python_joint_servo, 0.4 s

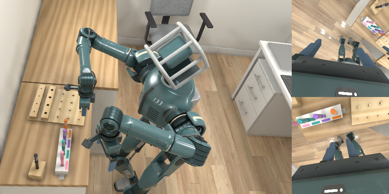R joints 104 40 -94 116 -79 90 -83, 387 -128 233, 0 0 -100, -36 -93 0, 34. L joints 148 39 -125 84 -49 102 -144, 439 254 450, 0 0 -100, 0 -100 0, 110. Torso joints 404. Base. Camera 735 791 1428, -41 -55 -72, -89 42 19
right.servo_j([1.811, 0.699, -1.636, 2.027, -1.370, 1.573, -1.455])
right.gripper.move(0.034)
left.servo_j([2.579, 0.679, -2.178, 1.466, -0.857, 1.772, -2.520])
left.gripper.move(0.110)
torso.move(0.404)
base.move(0.000, 0.000, 0.000)

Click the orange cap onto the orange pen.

right.servo_j([1.827, 0.693, -1.648, 2.069, -1.355, 1.557, -1.411])
